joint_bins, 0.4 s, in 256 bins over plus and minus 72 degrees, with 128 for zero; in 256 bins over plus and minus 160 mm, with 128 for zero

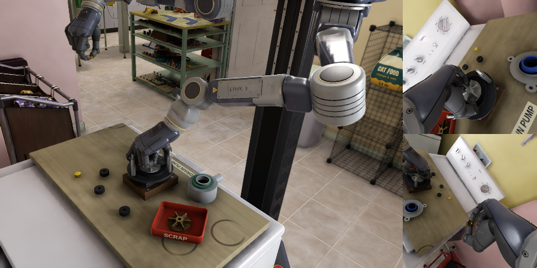R joints 78 90 -79 100 96 -64 -8, 484 -316 271, 0 0 -100, 88 48 0, 4, tips 17 33 106, 18 59 108, 6 45 63, -10 43 56, -22 42 51. L joints 25 75 -107 92 41 -50 60, 506 2 73, 0 -1 -100, -88 47 -1, 18, tips 17 -24 107, 17 -70 108, 6 -43 73, -10 -41 62, -22 -40 58. Torso joints 723. Base. Camera 913 550 567, -64 -59 -49, -71 70 7

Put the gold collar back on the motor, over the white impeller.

112 130 119 139 111 137 158 0 128 128 128 128 128 128 128 128 128 128 128 128 128 128 128 129 133 131 132 135 125 125 49 128 128 128 128 128 128 128 128 128 128 128 130 129 128 129 127 128 128 128
